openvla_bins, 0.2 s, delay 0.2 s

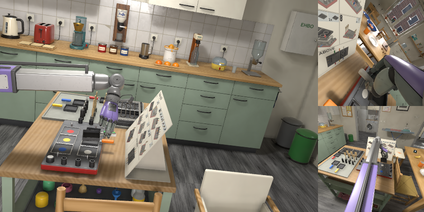R -224 119 1294, -35 89 28, 19 37 -91, 10, tips 14 34 122, 23 60 122, 7 60 122, -8 29 64, -17 31 56. Base. Camera 1580, 17 -92 -34

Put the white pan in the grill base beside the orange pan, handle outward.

125 144 132 128 128 128 0 128 128 128 128 128 128 128 128 128 128 128 128 128 128 128 128 128 128
